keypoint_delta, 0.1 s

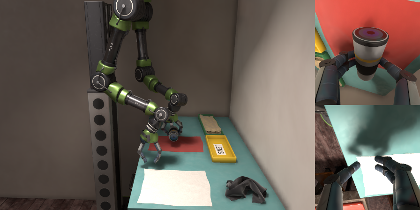R -39 639 1202, 4 98 -18, 100 -5 -4, 33, tips 0 -26 146, 12 25 146, -12 24 147. L 93 618 1500, 21 94 28, -98 20 6, 49, tips 0 33 144, 12 -33 146, -12 -32 146. Base. Camera 1491, 0 28 96, 100 1 0

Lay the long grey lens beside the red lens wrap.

R500500500496500500504500500t500500500i500501500m500501500 L503518500504493509475504511t500476494i500519495m500519495 B500500500
